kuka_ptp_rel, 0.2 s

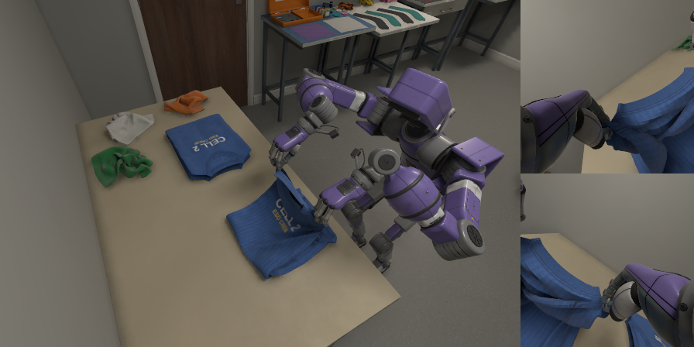R joints 150 40 -87 104 -117 80 -114, 629 -109 999, 26 0 -97, 97 0 26, 0, tips 15 47 121, 23 55 125, 5 54 124, -12 50 122. L joints 129 36 -59 104 51 -94 55, 631 119 1000, 26 -1 -97, -97 0 -26, 0, tips 15 -46 120, 19 -59 126, 4 -58 125, -12 -51 122. Torso joints 225. Base. Camera 1033 463 1697, -34 -60 -73, -88 48 2

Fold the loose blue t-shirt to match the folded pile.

R: PTP_REL {A1 -1.39, A2 1.69, A3 -0.78, A4 5.16, A5 -3.50, A6 -0.11, A7 4.00}
L: PTP_REL {A1 -2.73, A2 2.25, A3 -0.23, A4 5.34, A5 -2.63, A6 0.90, A7 2.75}
L: GRIP(0.3)
